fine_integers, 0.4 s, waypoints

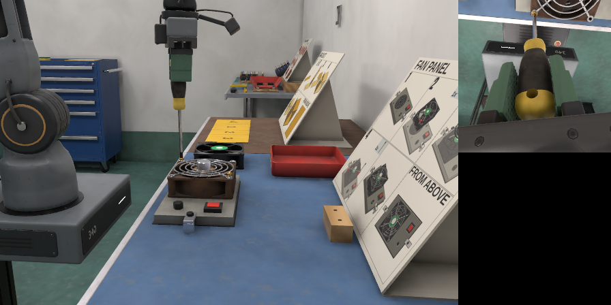R 337 56 230, -2 -1 -100, 29 -96 0, 31. Base. Camera 503 -768 288, -8 97 -25, 100 9 1
33661,5642,22965,30995,4621,-362,3130,0,0,0

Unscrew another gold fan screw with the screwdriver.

33691,5648,22760,30865,5384,-376,2174,65,0,-4
